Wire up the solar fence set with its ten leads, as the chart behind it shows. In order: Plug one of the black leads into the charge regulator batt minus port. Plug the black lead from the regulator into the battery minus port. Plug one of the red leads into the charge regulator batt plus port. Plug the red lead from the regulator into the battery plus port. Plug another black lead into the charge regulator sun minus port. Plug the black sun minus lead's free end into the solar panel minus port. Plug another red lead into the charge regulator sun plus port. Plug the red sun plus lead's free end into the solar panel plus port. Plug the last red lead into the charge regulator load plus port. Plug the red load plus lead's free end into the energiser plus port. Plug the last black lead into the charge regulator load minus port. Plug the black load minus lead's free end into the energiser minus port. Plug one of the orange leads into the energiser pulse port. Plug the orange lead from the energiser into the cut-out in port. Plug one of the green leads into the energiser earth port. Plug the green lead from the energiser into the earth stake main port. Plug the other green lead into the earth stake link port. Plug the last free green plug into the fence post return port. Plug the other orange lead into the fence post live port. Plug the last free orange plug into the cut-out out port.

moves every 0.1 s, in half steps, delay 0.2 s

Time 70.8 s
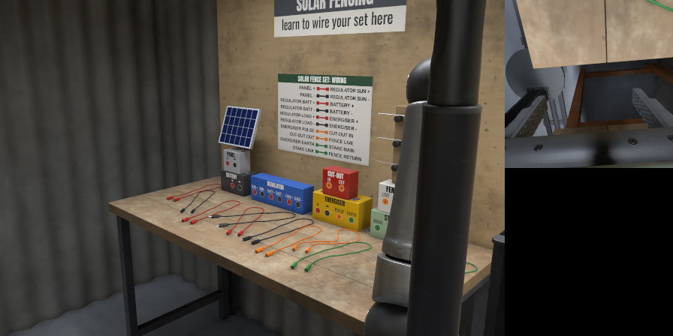C514 R605628501500600500572500569110e573516436

hold
B501500500
B505500500
B510500500
B516500500
B521500500
B526500500
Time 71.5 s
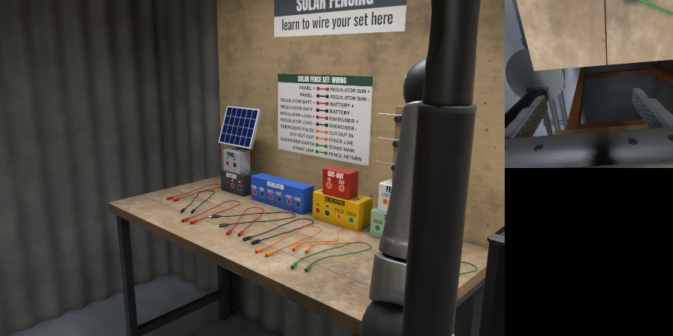C514 R603628503500600500572500569110e571516437

B530500500
B535500500
B539500500
B543499499
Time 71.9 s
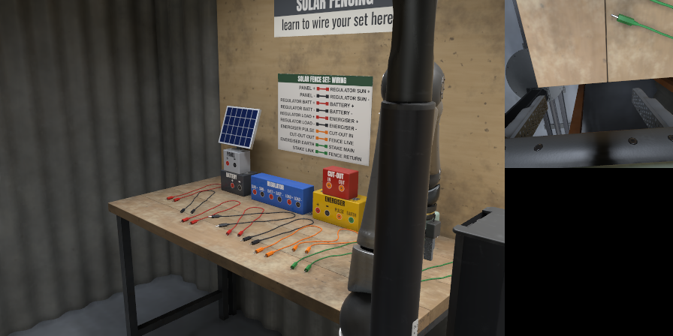C514 R596628510500600500572500569110e564516445

B547499499
B551500500
B554500500
B558500500
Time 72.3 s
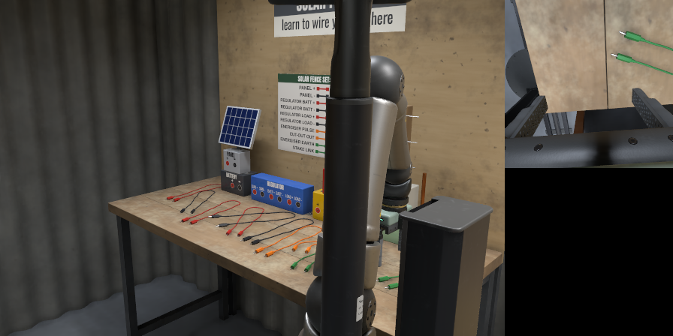C514 R583628524500600500573500569110e551516459

B561500500
B563500500
B566500499
B568500499
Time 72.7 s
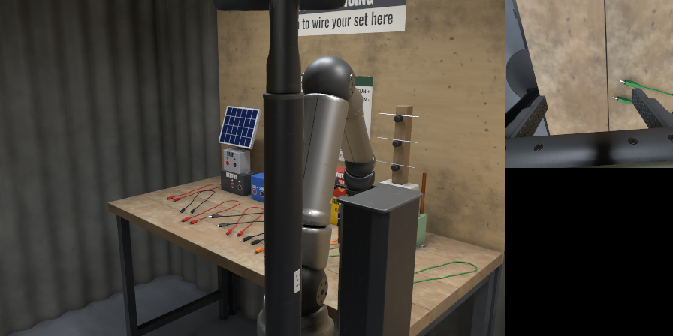C514 R565628543500600500573500569110e533516477

B570500500
B571500500
B572500500
B572499500
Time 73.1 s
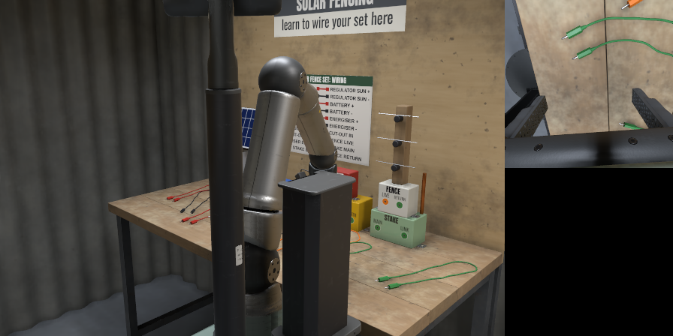C514 R545628565500600500573500569110e513516499

B573499500
B573501499
B573501499
B572499500
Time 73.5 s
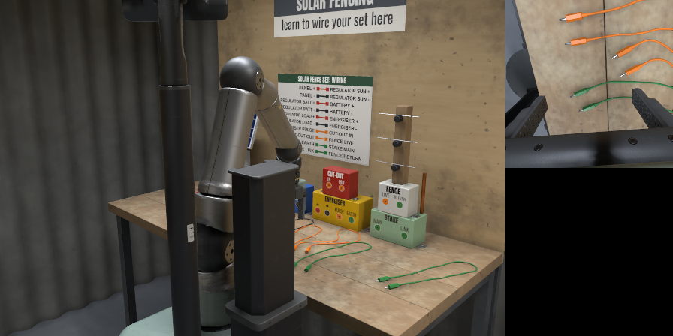C514 R523628588500600500573500569110e491516523

B571499500
B569500500
B567501500
B565500499
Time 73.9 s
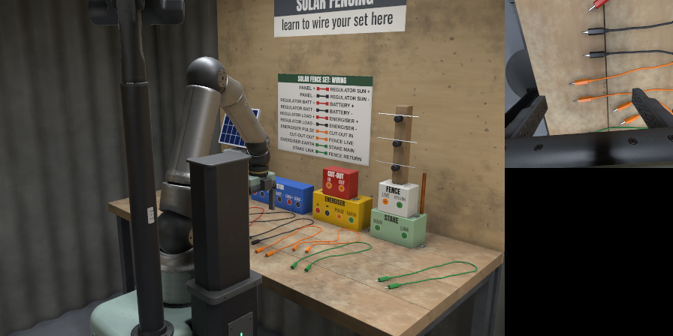C514 R501628612500600500573500569110e469516546

B563499499
B560500500
B557501500
B553501500
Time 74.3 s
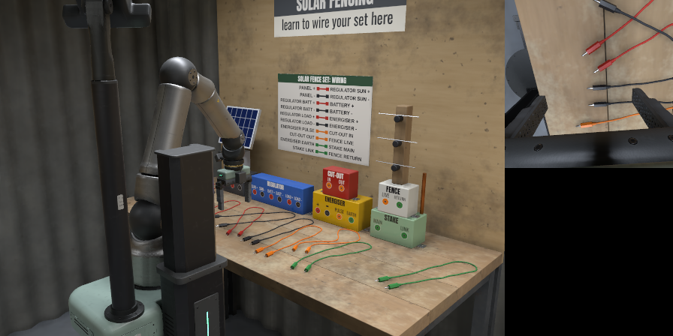C514 R481629633500600500573500568110e449516568

B550500500
B546499500
B542500500
B538501500
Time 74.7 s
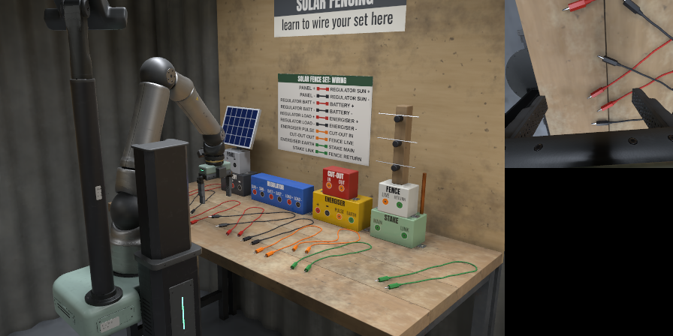C514 R464628650500600500573500568110e432516585

B533500499
B528500499
B524500500
B520500500
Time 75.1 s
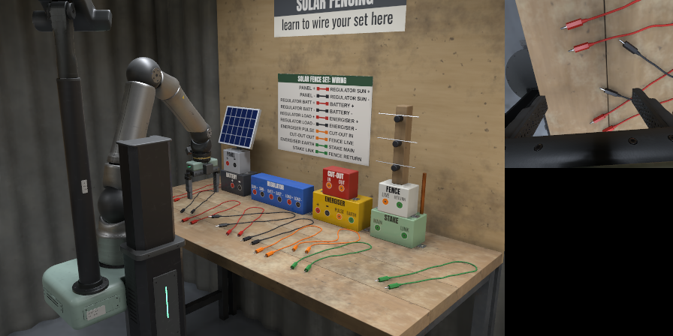C514 R452628663500600500573500568110e420516598

B514500500
B509500500
hold
hold
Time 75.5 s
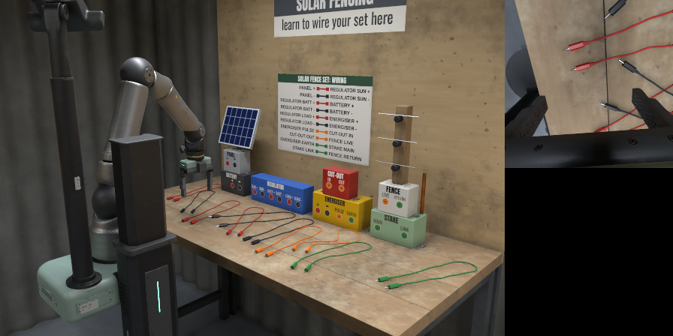C514 R446628669500600500573500568110e414516604

hold
hold
hold
hold
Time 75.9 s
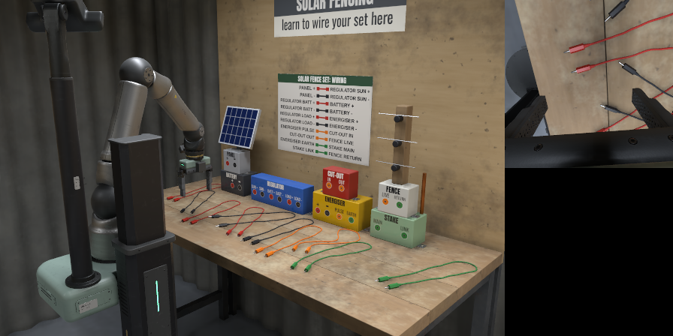C514 R446628670500600500573500568110e414516605

R510504496504486504460
R522510491510470510460
R541520483513454518460
R557528478515438526460
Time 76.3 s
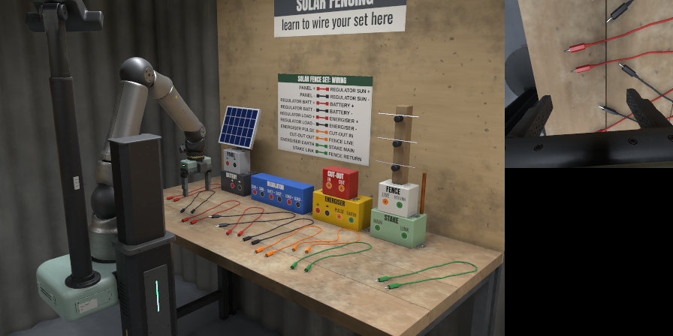C514 R448629669496600503565500576070e416516604

R571540474515428532469
R577550470513424534500
R567556474507424534500
R551558480503426534500
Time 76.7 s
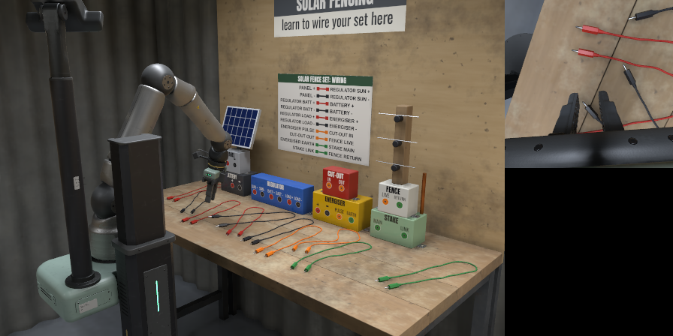C514 R461636664474596506526501597025e429521605

R530548489499442528500
R514532494497462518500
R502516498498480508500
hold
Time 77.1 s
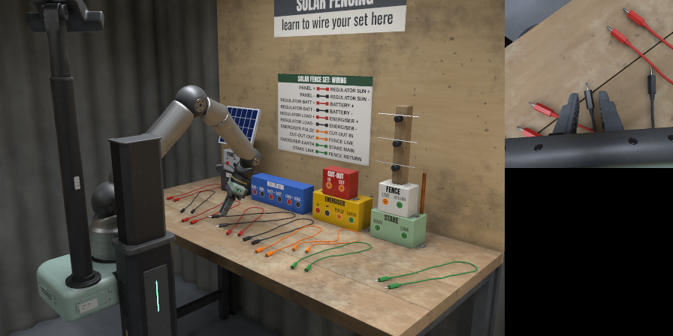C514 R470648661452587487475500597025e454540613

hold
hold
R498524500
R498546500502498500500
R500542500
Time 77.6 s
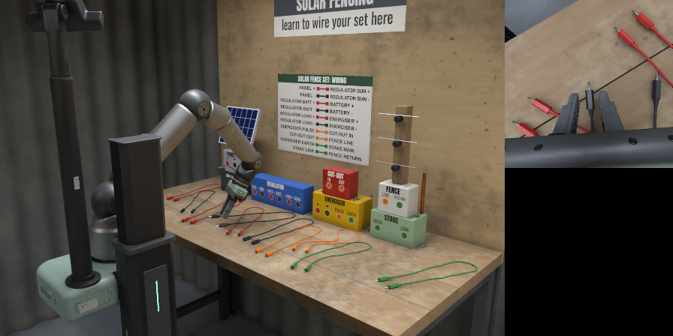C514 R470649660452587486472500596025e456541615

R500526500
R500512500
hold
hold
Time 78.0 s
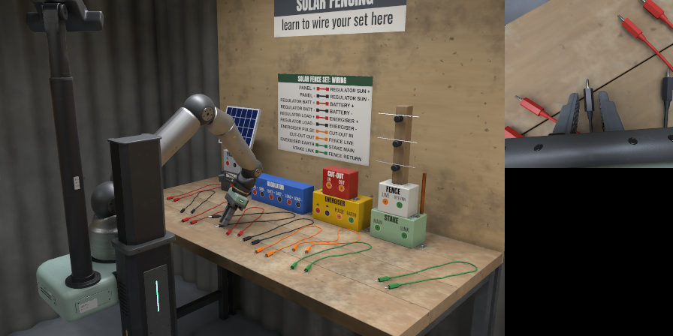C514 R470657660452586486471500596025e458545616

R500500500500500500475
hold
hold
hold
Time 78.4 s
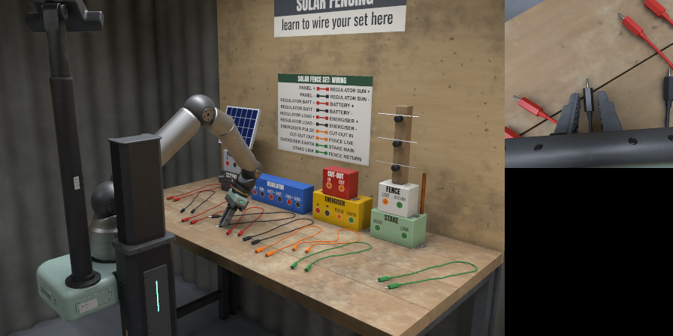C514 R470657660452587486471500596012e458545616

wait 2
R500492500
R502480502500504500500
R508464506500518500500
R516450513500538500500
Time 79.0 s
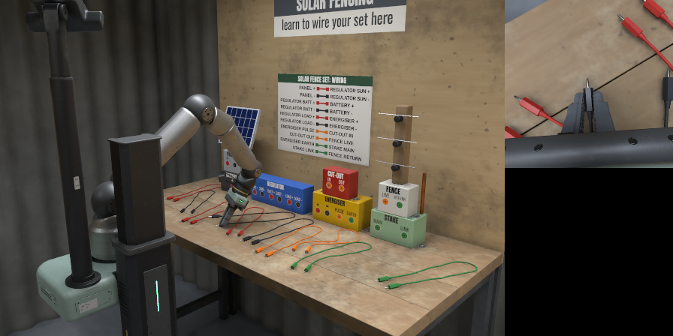C514 R470656661452587486471500596012e458545616

R527448525500568500500
R541452537500592500500
R553464544500602502500
R557476548500604502500
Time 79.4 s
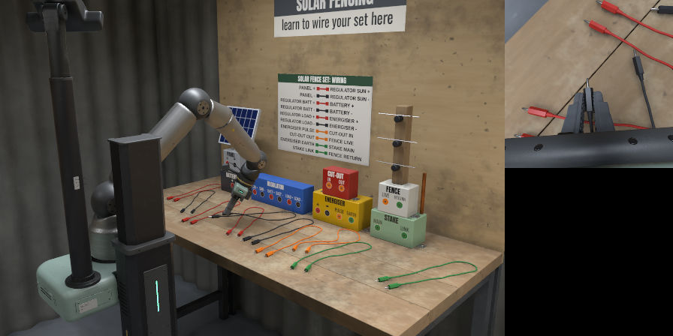C514 R475646665451587505511500599012e455539611

R558486552502606500500
R558490554502606498500
R560498552500606500500
R560504552500604500500
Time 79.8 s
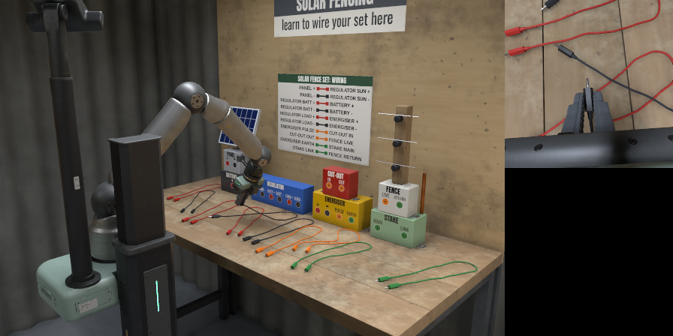C514 R489641677473586543585500553012e451533607

R560508554500604498500
R558512552500604498500
R553516548500594498500
R547518546500584498500
